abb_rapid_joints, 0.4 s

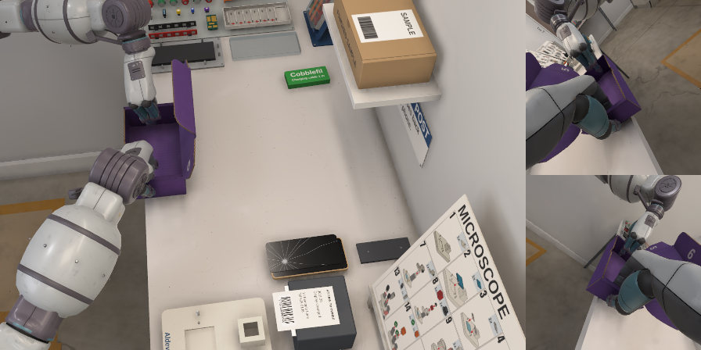R joints 95 33 -59 98 81 -67 -35, 767 12 43, 18 5 -98, 8 100 6, 0, tips 22 46 152, 25 71 153, 9 56 78. L joints 85 45 -41 93 88 -81 -60, 782 225 30, 19 3 -98, 0 100 3, 0, tips 23 -44 153, 25 -68 154, 8 -56 78. Torso joints 328. Base. Camera 893 -789 1132, 9 59 -81, 99 -15 0
T_ROB_R: MoveAbsJ [94.9,32.9,-58.8,97.6,80.6,-66.7,-34.9], vmax, fine, tool0;
T_ROB_R: g_MoveTo 0.0;
T_ROB_R: Set_thumb [22.5,45.6,152.0];
T_ROB_R: Set_index [24.5,71.1,152.7];
T_ROB_R: Set_middle [9.1,56.2,78.3];
T_ROB_L: MoveAbsJ [85.0,44.8,-41.1,92.9,87.7,-80.9,-59.8], vmax, fine, tool0;
T_ROB_L: g_MoveTo 0.0;
T_ROB_L: Set_thumb [23.1,-44.4,153.0];
T_ROB_L: Set_index [25.3,-68.4,153.9];
T_ROB_L: Set_middle [8.3,-56.3,78.4];
Set_torso [328.1];
Set_base [0.0,0.0,0.0];

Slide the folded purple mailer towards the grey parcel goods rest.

T_ROB_R: MoveAbsJ [93.7,32.5,-59.8,96.8,78.9,-66.0,-35.4], vmax, fine, tool0;
T_ROB_R: Set_thumb [23.2,49.4,151.0];
T_ROB_R: Set_index [24.5,72.1,152.6];
T_ROB_R: Set_middle [9.1,56.3,78.3];
T_ROB_L: MoveAbsJ [85.0,44.6,-41.1,92.6,87.7,-80.8,-60.0], vmax, fine, tool0;
T_ROB_L: Set_thumb [25.6,-62.6,146.9];
T_ROB_L: Set_index [27.5,-54.6,148.0];
T_ROB_L: Set_middle [8.8,-55.9,79.1];
Set_base [0.0,0.1,0.0];
